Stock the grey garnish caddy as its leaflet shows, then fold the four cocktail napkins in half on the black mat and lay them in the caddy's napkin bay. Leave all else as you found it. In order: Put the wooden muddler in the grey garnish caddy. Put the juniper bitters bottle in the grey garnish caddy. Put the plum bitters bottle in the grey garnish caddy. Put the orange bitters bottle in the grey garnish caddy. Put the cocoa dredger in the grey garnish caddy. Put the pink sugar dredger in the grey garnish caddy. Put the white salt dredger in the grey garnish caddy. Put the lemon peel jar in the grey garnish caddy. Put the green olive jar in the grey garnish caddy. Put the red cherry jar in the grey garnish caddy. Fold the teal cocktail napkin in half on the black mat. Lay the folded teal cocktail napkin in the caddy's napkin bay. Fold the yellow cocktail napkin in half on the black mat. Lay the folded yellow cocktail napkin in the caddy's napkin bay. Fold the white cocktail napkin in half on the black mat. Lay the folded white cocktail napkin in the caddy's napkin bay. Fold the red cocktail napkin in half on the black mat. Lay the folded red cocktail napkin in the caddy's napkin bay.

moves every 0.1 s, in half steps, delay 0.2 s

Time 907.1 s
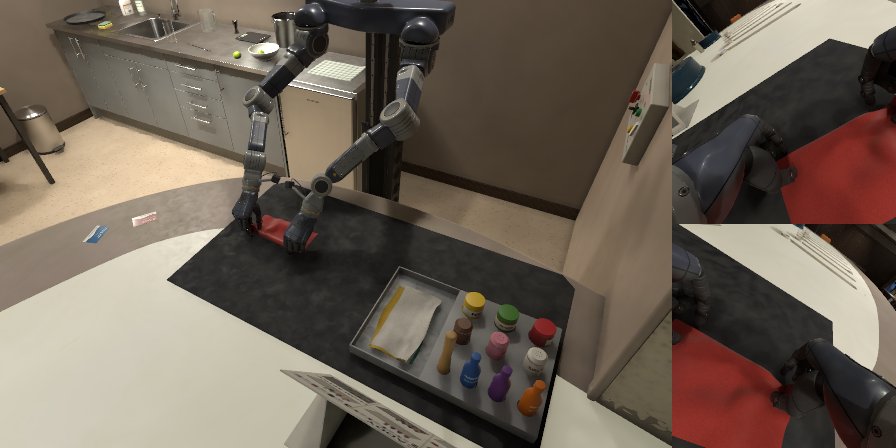C543 R422746509514599492451500413016t515525625i515568625m507544574r490541566l479539559e420679614 L458746487485598510552500586014t515474625i515433625m506456574r490460566l479461560e543653526

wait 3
L501498504
hold
hold
L503498505
L503500505
L504502503
L502502502
L501504504
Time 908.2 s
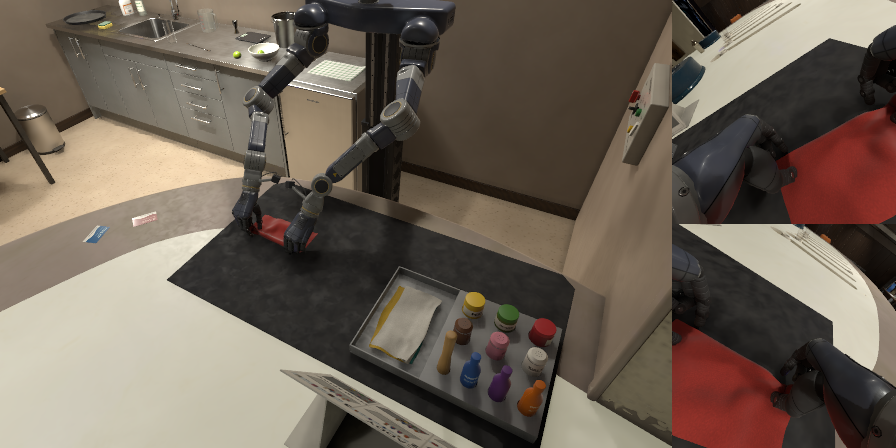C543 R422746509514599492451500413016t515525625i515568625m507544574r490541566l479539559e420679614 L458746488485598509552500586014t515474625i515433625m506456574r490460566l479461560e543653526

hold
hold
Lt499500500
hold
hold
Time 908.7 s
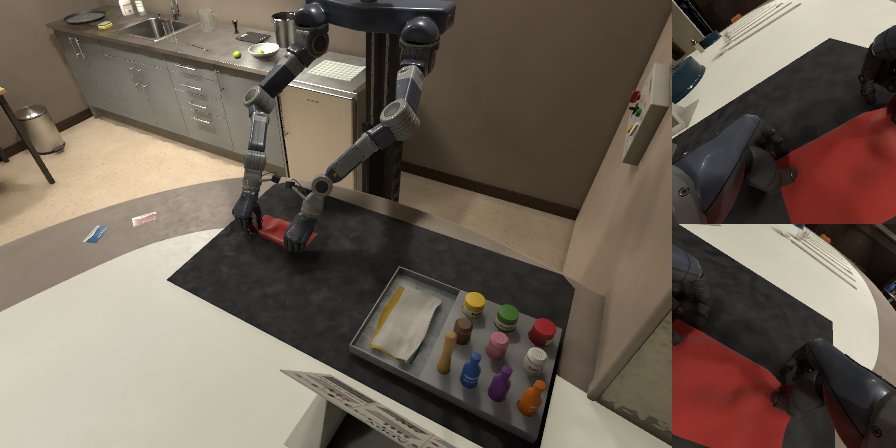C543 R422746509514599492451500413016t515525625i515568625m507544574r490541566l479539559e420679614 L458746488485598510552500586014t515474624i515433625m506456574r490460566l479461560e543654526

Rt500506500i500497501 L505504507t500494500i500504500
R502500502 L506504509498500502500t500495500
R503500505t500506500i500495500 L508504512t500495500i500504500
Rt500503499i500495499 L508504512t500499500i500501500
Rt501511497i501488497m500500498r500500498l500501499 L506504509t501489497i502511497m500500499r500500499l500500499
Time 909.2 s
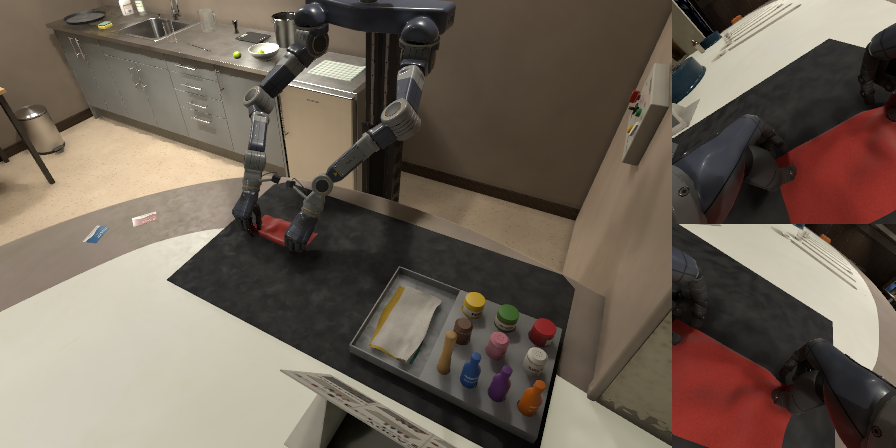C543 R422746509514599492451500413010t515530625i515566626m507544574r490541566l479539559e420679614 L458746489484598509552500586009t515470625i515436625m506456574r490460566l479461560e543653526

R501498504t500503499i500496499m499500500r500500499l500501500 L504504509t502480492i504521492m500500497r500500497l500500497
Rt500508498i501493498m500500498r500500498l500501499 Lt502476490i504523490l501500497
Rt499495501i499505501m500500501r500500501l500500501 L503500505t501485494i502513495m500500497r500500497
Rt500501500i500499500m500499500r499500500l500499500 Lt501491497i500508497m500500497r500500497l501499497
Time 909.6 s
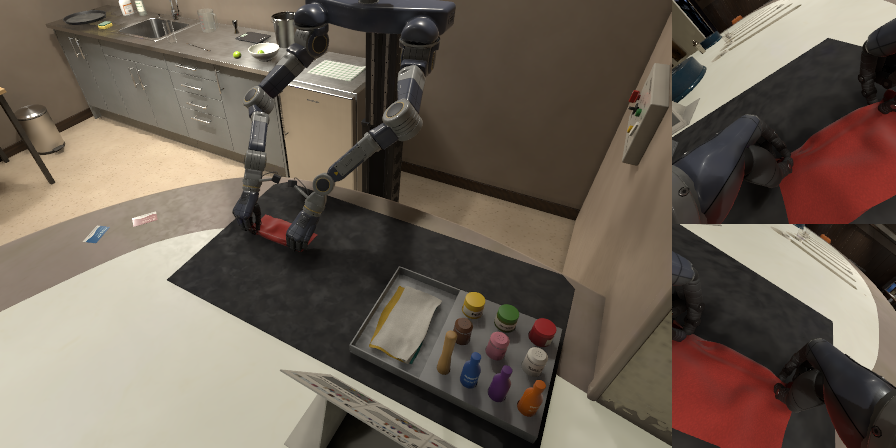C543 R423746510514599492451500413000t516537623i516557624m506544573r490541565l479539559e420679614 L459747490484598509552501586000t516458621i518449622m506456572r490460564l479461558e545653526

Rt500495502i499504502m500500502r500500501l500499501 Lt502493498i499507498m500500497r500500497
Rm500500501 Lt502495499i500504499m500500497r500500497l500500498
Lt501498500i499502500m500500497r500500497l500500498
Ri500501500 Lt500509503i497489503m500500503r500500505l500501504
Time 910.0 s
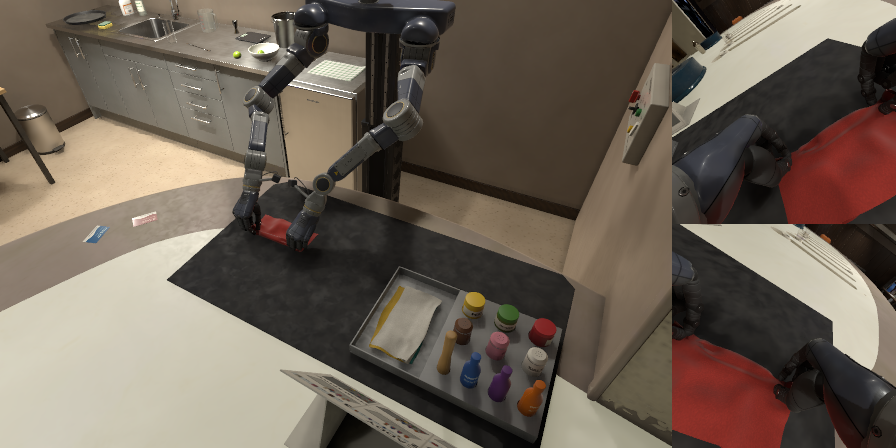C543 R422746510514599492451500413002t515534624i516560625m506543574r490540566l479539559e420679614 L459747490484598509552501586000t515458622i518448623m507456568r490460560l479460554e545653526

Rt500506500i501494500 Lt501501502i499497503m500500507r500500507l500501506
R502500500
Rt500506500i501494500 Lt500498501i501505500
R502500502t500506500i501494499 Lt500496500i501507499
